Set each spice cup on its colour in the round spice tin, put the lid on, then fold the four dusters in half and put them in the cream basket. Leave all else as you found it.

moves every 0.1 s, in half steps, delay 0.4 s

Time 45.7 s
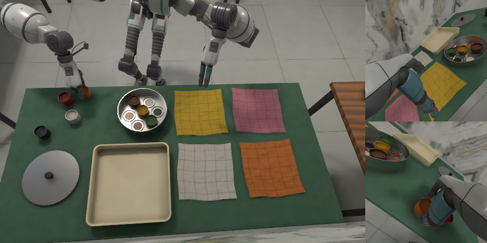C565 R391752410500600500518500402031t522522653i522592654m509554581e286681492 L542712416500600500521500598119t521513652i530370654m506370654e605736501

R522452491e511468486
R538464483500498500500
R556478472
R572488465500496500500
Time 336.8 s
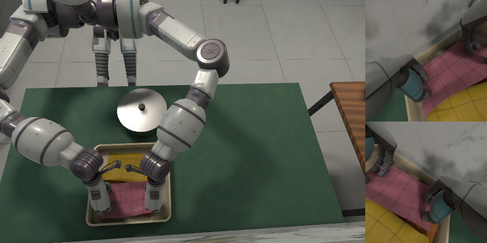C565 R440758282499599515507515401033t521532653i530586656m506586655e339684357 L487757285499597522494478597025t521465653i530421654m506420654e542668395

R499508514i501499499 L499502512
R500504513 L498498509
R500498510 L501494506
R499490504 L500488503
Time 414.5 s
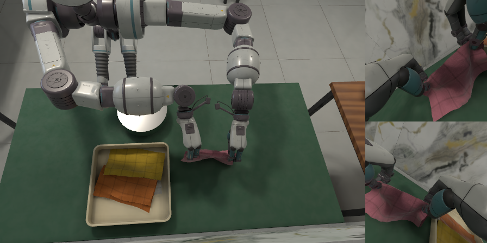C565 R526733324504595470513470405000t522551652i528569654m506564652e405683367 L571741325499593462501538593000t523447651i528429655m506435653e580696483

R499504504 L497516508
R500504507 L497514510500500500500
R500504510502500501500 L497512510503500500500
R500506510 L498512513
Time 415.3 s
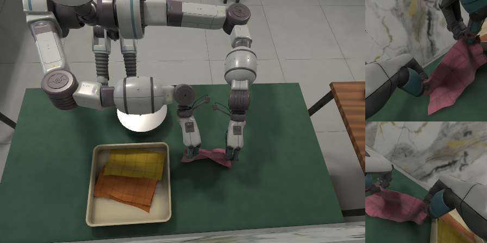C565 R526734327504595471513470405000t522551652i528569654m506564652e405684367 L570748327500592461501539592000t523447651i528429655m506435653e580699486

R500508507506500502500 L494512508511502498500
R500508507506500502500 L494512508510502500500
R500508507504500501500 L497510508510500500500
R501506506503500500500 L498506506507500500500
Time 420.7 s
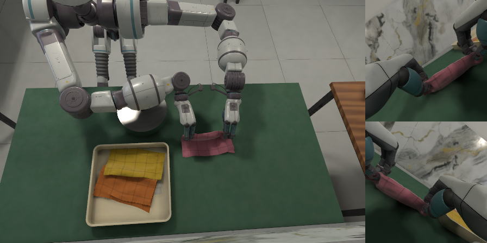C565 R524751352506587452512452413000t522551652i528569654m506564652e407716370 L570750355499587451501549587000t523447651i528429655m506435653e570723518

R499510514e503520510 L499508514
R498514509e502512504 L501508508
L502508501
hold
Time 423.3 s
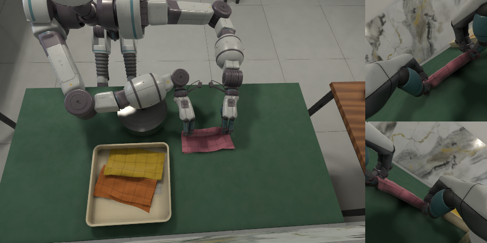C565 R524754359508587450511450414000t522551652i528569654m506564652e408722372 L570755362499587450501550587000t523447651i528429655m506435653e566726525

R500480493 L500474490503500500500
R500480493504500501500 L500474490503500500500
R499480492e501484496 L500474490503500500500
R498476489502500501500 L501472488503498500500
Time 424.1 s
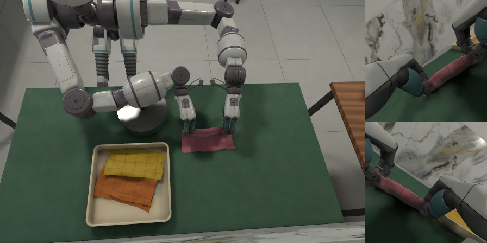C565 R524747356506589454512454412000t522551652i528569654m506564652e407718371 L570746359500589454501546589000t523447651i528429655m506435653e569722521

R501460478503500500500e497432488 L501462476503500500500
R501460478503500500500e497440490 L500462477503500500500
R501460476503500500500e493450492 L503460477503500500500
R501462476504500501500e490448493 L501462476503500500500
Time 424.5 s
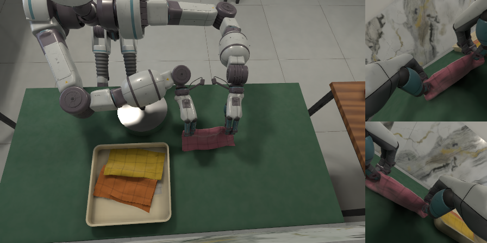C565 R524740352506590456512456411000t522551652i528569654m506564652e407712370 L570739356500590456500544590000t523447651i528429655m506435653e572719516

R495464474e490446493 L496464472
R489466469e482460491 L490466467503500500500
R482466461501498498500e474458488 L482468461
R476470456e465448486 L474470458
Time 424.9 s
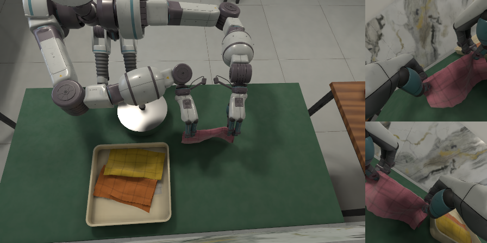C565 R525732348505591458512457410000t522551652i528569654m506564652e406699367 L570731351500591458500542591000t523447651i528429655m506435653e575714509

R472472454e463456487 L471474455
R470470454 L471472453
R468474453 L469474451
R466476452 L466476452
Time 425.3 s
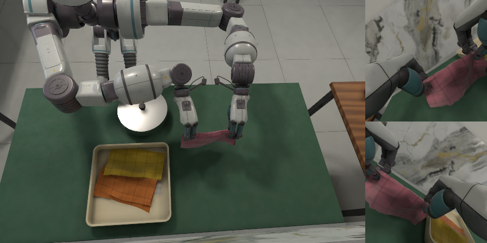C565 R523724341505591459512459410000t522551652i528569654m506564652e403689365 L568723344500591460500540591000t523447651i528429655m506435653e578708501

R462480454 L461480455
R456484456e453488486 L456484459
R449490461498500499500 L449490461498500499500
R443494462 L443496462
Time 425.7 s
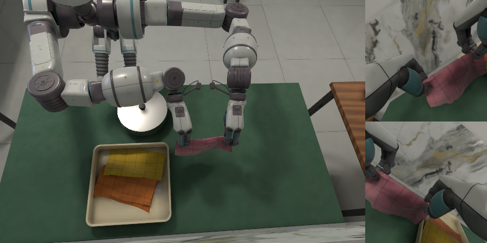C565 R516719331505591460513459410000t522551652i528569654m506564652e395682363 L562717333500592460500540592000t523447651i528429655m506435653e580700490

R441500462 L441498462497500500500
R448500466e450498490 L450498467
R472500481 L473500482
hold
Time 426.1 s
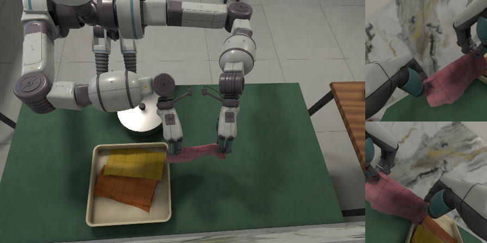C565 R507715321506591459512459410000t522551652i528569654m506564652e385681360 L552714324500591459501541591000t523447651i528429655m506435653e580692480

hold
hold
R500500500
hold
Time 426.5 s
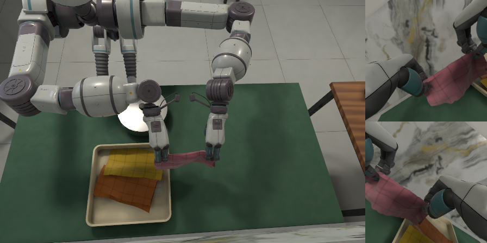C565 R496715314506591459512459410000t522551652i528569654m506564652e374681357 L542714317500591459501541591000t523447651i528429655m506435653e580686473

R498500499 L498500499
hold
hold
hold
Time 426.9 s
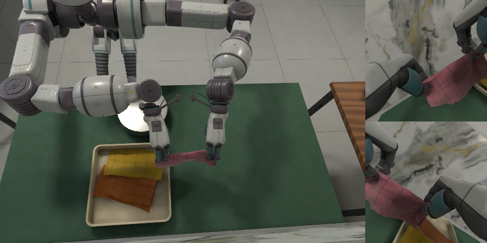C565 R497715315506591459512459410000t522551652i528569654m506564652e374681358 L542714318500591458500542591000t523447651i528429655m506435653e580686473

hold
hold
R475498483 L475498483
R449498468497500500500 L449498468
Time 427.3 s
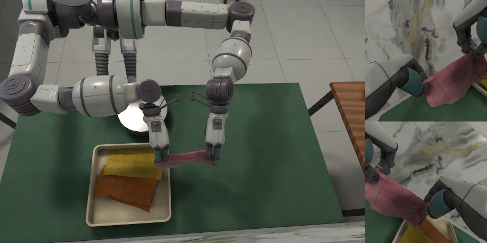C565 R497715315506591459512459410000t522551652i528569654m506564652e374681357 L542714318500591458500542591000t523447651i528429655m506435653e580686473

R434498458e438498493 L435498460e491470446
R434500458e436498494 L436498459498500499500
R439498461e442500496 L441500462
R442496464498500499500e441502498 L442498464
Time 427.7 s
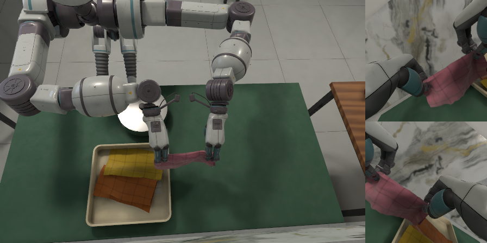C565 R495715314505591459513459410000t522551652i528569654m506564652e372681357 L541714317500591458500542591000t523447651i528429655m506435653e580685471

R441498462e443500499 L442500464
R439500461 L439498461497500500500
R438498460 L439496461
R441498462498500499500e445506503 L441498462
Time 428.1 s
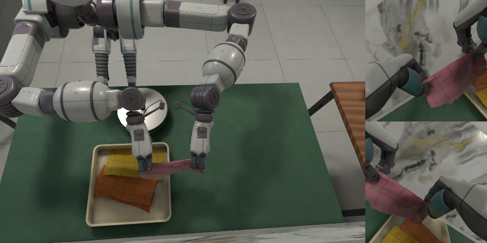C565 R481714305505591458512458410000t522551652i528569654m506564652e359681356 L527713308500591458501542591000t523447651i528429655m506435653e578677459

R445500463e452502504 L445500463
R451502462497500500500e456504504 L452502464497500500500
R456504462e464504505 L459504464
R462504464498500499500e469506504 L462504464
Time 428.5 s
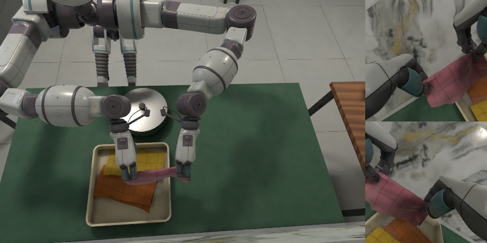C565 R468714297506590458512457410000t522551652i528569654m506564652e346682356 L514713300500590457500543590000t523447651i528429655m506435653e574671446

R464506465e475506503 L465506463498500499500
R467506465498500499500e474504505 L467508465
R468504463 L467504465497500500500
R467506465497500500500 L469506464497500500500
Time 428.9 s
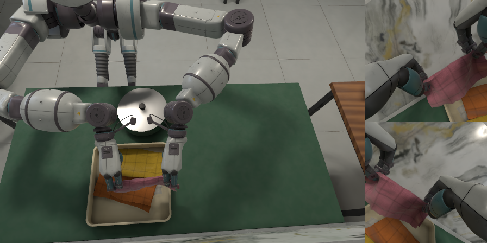C565 R457714289506590456512456411000t522551652i528569654m506564652e337683357 L503713292500590456500544590000t523447651i528429655m506435653e569667435

R467508465 L469508464497500500500
R468506463 L469506464
R471506465497500498500 L470508467497500500500e478504463
R473508469e482504504 L475508471e480510467
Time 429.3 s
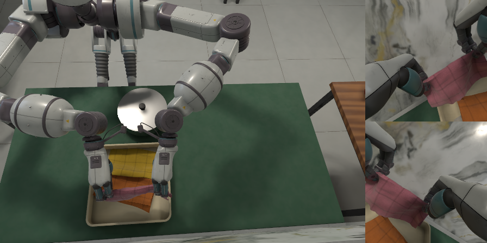C565 R450716281506589456512455411000t522551652i528569654m506564652e331684358 L495714284500589455501545589000t523447651i528429655m506435653e564665425

R479514474 L481512475
R487516480 L490518480498500499500
R495522486 L495520484
R500524490 L498522489
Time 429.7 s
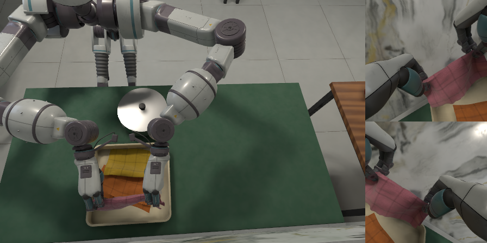C565 R443717273506589454512454412000t522551652i528569654m506564652e326686359 L488716276499589454500546589000t523447651i528429655m506435653e558664417

R502522491 L502522491
R502518491 L502518494
R500512493 L501512496
R500508497 L500508497
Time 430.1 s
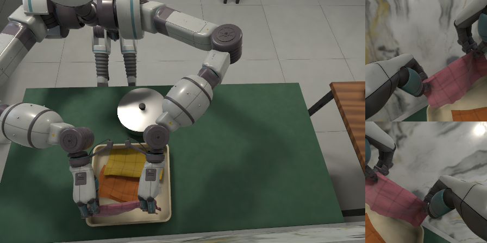C565 R440721269507589454512454412000t522551652i528569654m506564652e325688359 L485720271500588453501547588000t523447651i528429655m506435653e555666412

hold
hold
R500500500
hold
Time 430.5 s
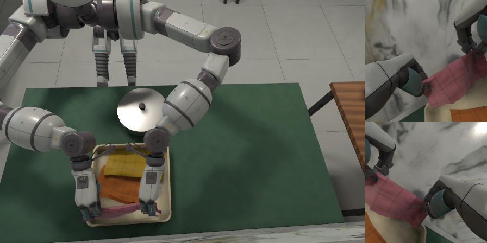C565 R440725267507588454512453412000t522551652i528569654m506564652e326691359 L486724270500588453501547588000t523447651i528429655m506435653e555668410

hold
hold
hold
R502500501 L502500501
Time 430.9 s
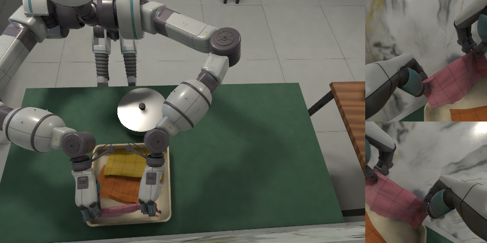C565 R440725267507588454512453412000t522551652i528569654m506564652e325691359 L486724270500588453501547588000t523447651i528429655m506435653e555668410

hold
hold
hold
hold
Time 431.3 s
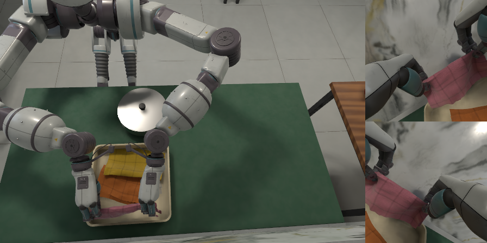C565 R440725267507588454512453412000t522551652i528569654m506564652e325691359 L486724270500588453501547588000t523447651i528429655m506435653e555668410

hold
R499504502 L502504501
R499508504 L500508503
R501516506e500500500 L501516506
R500520507 L500520507
R498522509 L500524510
R498524509 L500524510
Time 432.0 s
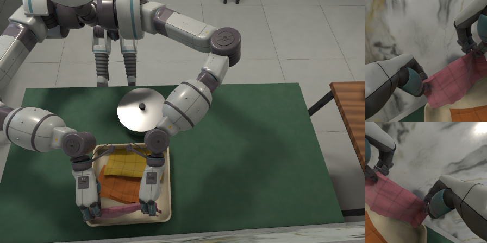C565 R440725267507588454512453412000t522551652i528569654m506564652e326691359 L486724270500588453501547588000t523447651i528429655m506435653e555668410

R499524512 L499524512
R499522514 L499522514
R499520517 L499518517
R498516519 L500514520
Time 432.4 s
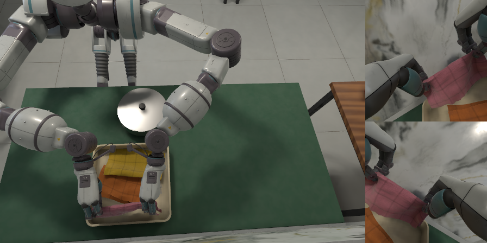C565 R440729269507588454512453412000t522551652i528569654m506564652e325693359 L486728271500588453501547588000t523447651i528429655m506435653e556670411

R499514522e493502502 L497514523
R497514523e493500502 L497516523
R497514523499502502500 L499514522
R499516522 L499516522
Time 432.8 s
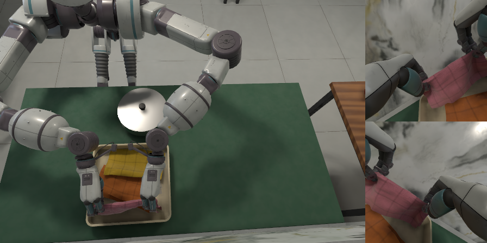C565 R440734272507588454512453412000t522551652i528569654m506564652e324696360 L486733274500588453501547588000t523447651i528429655m506435653e557673412

R500516520 L499516522
R499518522 L499516522
R497518520 L500516520
R498518519e497506500 L498518519499500502500e510520513
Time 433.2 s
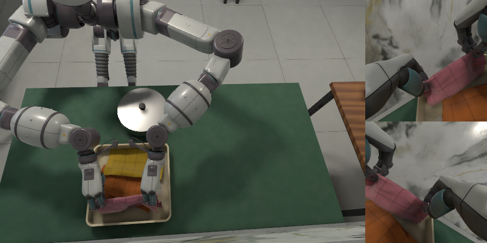C565 R440737277506588453512453413000t522551652i528569654m506564652e322697360 L485736279500588453501547588000t523447651i528429655m506435653e559674414

R500518520 L497520520
R498518519497500500500 L500520520
R499518517 L499516517498500499500
R498520516 L498520519
